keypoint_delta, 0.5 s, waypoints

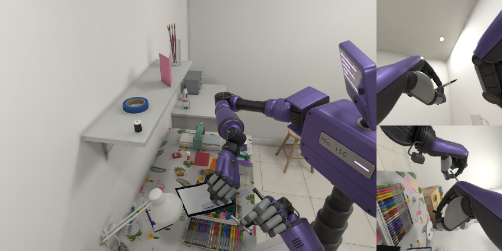R 103 917 771, -60 74 -31, 18 -25 -95, 0, tips 29 66 196, 32 95 198, 12 78 112, -18 73 101, -38 72 91. L 192 806 559, -84 3 -54, -17 93 31, 0, tips 30 -67 196, 32 -92 198, 12 -79 110, -17 -75 98, -39 -74 89. Camera 1149, -1 54 84, 100 1 0

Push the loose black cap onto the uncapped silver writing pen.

R487419435511512515495501510t500504499i501495497m500500500r500500499l501500500 L499500498498499502498499502t502479489i502512495m499500500r500500500l501500500
